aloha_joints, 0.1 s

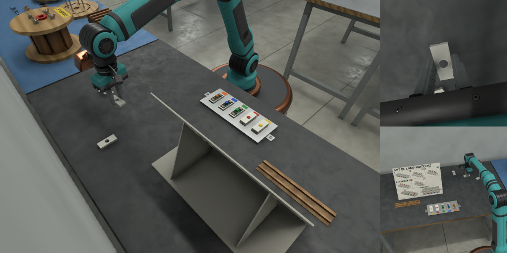R joints -13 23 81 0 77 85, 859 179 63, 0 0 -100, 95 30 0, 26. Base. Camera 987 882 636, -35 -57 -74, -84 54 -1
[-0.220, 0.393, 1.406, 0.002, 1.338, 1.484, 0.23, 0.000, 0.000, 0.000]

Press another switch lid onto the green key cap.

[-0.284, 0.317, 1.479, 0.000, 1.343, 1.340, 0.06, 0.000, 0.000, 0.000]
